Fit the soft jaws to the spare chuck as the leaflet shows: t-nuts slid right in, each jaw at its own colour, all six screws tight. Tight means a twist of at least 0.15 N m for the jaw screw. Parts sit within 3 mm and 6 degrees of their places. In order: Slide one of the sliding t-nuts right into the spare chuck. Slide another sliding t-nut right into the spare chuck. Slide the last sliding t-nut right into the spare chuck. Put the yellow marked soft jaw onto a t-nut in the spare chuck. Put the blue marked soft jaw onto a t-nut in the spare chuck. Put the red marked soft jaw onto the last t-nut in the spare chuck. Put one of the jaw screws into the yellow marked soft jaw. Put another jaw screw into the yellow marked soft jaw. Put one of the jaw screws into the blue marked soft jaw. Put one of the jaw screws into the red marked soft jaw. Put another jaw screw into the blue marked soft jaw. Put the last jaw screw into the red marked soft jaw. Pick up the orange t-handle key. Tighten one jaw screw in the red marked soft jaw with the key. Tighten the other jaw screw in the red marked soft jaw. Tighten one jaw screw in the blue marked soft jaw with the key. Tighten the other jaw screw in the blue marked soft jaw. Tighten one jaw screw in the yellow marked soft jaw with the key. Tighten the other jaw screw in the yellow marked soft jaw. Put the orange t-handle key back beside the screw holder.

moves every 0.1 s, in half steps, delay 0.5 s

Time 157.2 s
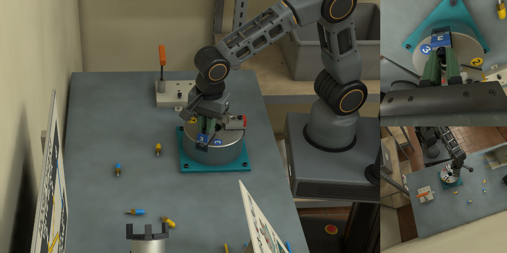C538 R521759574500600500409501541012e593676605

hold
hold
hold
R499498496
R498498494
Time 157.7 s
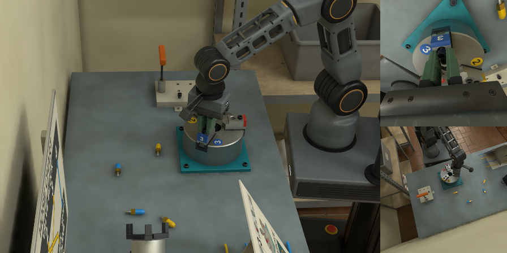C538 R521759574501600500409501541012e593676605

R499502496
R500506500
R500508500
R500500500
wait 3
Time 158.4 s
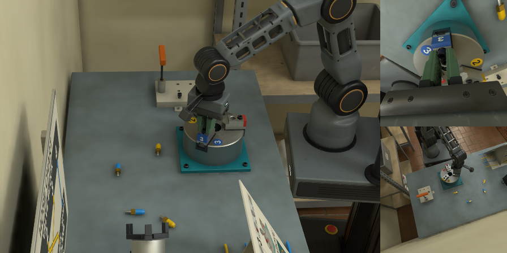C538 R521759573501600500409501541012e592676605

hold
hold
hold
R501498502
R499498504
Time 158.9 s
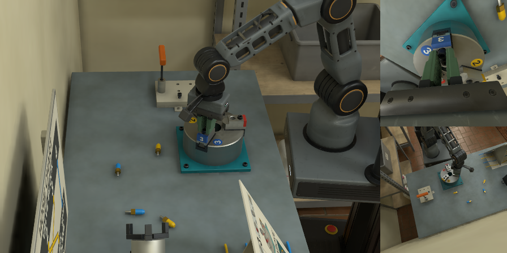C538 R521759573501600500409501541012e592676605

R499500504
R499504503
R500506500
R500508500
R500500500
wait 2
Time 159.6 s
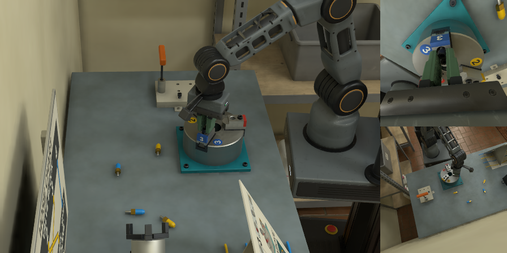C538 R521759574501600500409501541012e592676605

hold
hold
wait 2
R499498498
hold
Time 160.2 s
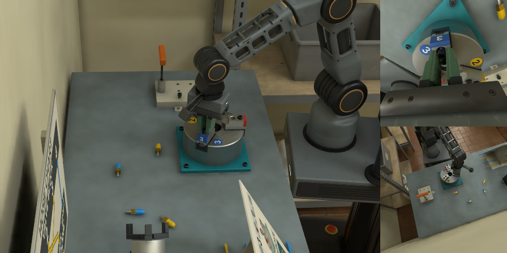C538 R521759574501600500409501541012e592676605

R499500498
R499504498
R499508498
R500500500
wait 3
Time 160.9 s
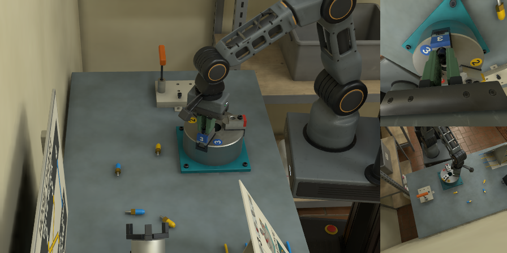C538 R520759574501600500409501541012e592677605

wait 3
R501498502
R503496501
R504500501
R503504501
R500506500
R500508500
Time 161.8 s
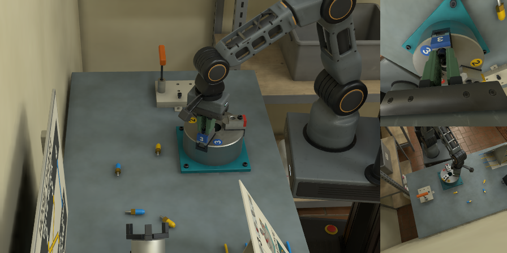C538 R520759574501600500409501541012e592676605

R500500500
hold
hold
hold
